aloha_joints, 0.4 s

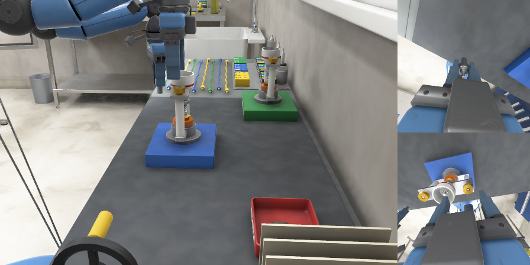R joints -18 35 77 0 -112 18, 602 -48 1082, 0 0 -100, -1 -100 0, 72. L joints 9 12 91 0 -103 13, 507 281 964, 0 0 -100, 37 -93 0, 25. Torso joints 830. Base. Camera 705 -886 1288, -6 92 -39, 100 6 -1
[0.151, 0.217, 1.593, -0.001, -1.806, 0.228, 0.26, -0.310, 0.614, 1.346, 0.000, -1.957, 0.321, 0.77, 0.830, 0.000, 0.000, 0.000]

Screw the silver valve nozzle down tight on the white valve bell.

[-0.032, 0.317, 1.630, 0.003, -1.948, 1.060, 0.17, -0.133, 0.490, 1.521, 0.001, -1.979, 0.144, 0.77, 0.831, 0.000, 0.000, 0.000]
